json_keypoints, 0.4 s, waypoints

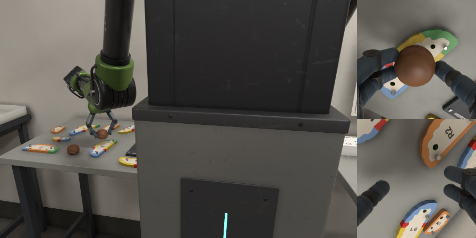R 550 -6 61, 34 15 -93, 70 62 36, 62, tips 0 -40 145, 12 39 146, -12 39 146. L 443 509 62, 0 1 -100, 55 -83 0, 38, tips 0 27 145, 12 -27 146, -12 -28 146. Base. Camera -469 6 452, 93 19 -32, 20 -98 0
{"right": {"points": [509.2, -24.3, 172.4, 521.4, -31.7, 46.4, 578.5, 19.0, 75.5], "thumb": [0.0, -39.9, 145.2], "index": [11.5, 38.9, 146.5], "middle": [-11.5, 38.9, 146.5]}, "left": {"points": [442.8, 507.8, 181.8, 459.1, 484.4, 61.7, 427.2, 532.7, 61.9], "thumb": [0.0, 27.5, 144.9], "index": [11.5, -27.4, 146.2], "middle": [-11.5, -27.7, 146.4]}, "base": [0.0, 0.0, 0.000]}

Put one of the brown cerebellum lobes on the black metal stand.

{"right": {"points": [467.5, 3.1, 175.0, 466.4, 27.0, 50.5, 544.4, 20.9, 75.7], "thumb": [0.0, -39.7, 145.3], "index": [11.5, 38.4, 146.5], "middle": [-11.5, 38.4, 146.5]}, "left": {"points": [424.4, 367.9, 206.2, 432.2, 347.3, 86.2, 416.1, 388.3, 86.3], "thumb": [0.0, 15.9, 141.7], "index": [11.5, -18.3, 144.0], "middle": [-11.5, -17.4, 143.6]}, "base": [0.0, -0.1, 0.000]}
